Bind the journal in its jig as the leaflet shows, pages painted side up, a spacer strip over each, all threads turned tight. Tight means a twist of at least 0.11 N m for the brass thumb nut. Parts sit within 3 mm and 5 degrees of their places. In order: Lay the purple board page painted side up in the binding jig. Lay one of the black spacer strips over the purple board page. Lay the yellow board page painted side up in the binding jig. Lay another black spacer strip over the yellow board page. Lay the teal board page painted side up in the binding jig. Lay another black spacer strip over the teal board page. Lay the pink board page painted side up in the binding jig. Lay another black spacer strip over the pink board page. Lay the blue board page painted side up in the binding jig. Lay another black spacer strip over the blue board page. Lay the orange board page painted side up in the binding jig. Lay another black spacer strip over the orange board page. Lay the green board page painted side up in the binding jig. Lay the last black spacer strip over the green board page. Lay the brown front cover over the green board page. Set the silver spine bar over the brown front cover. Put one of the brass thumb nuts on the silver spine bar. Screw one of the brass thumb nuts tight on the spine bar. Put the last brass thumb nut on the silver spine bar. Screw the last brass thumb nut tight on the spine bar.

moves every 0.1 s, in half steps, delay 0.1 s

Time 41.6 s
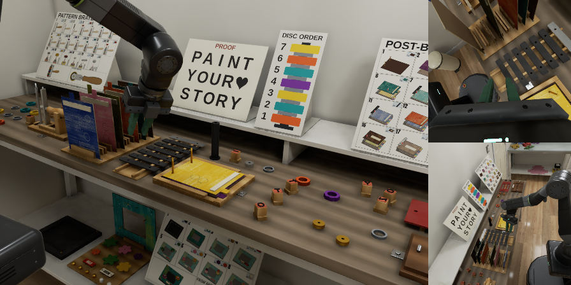C522 R455591484467591526584515552026e417472434

R495554513481456461500
R498550510485460464500
R500542508488466471500
R501528504492476480500
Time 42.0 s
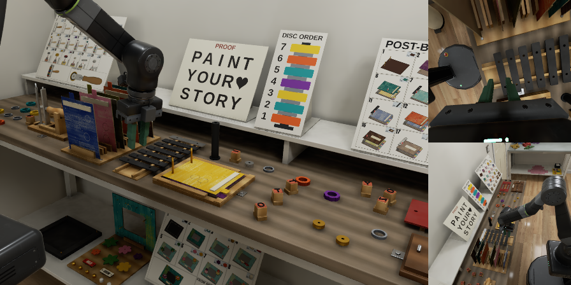C522 R454602487489599506564502576026e413474444

R500516502495486487500
R500506500
hold
R498500498500500500500
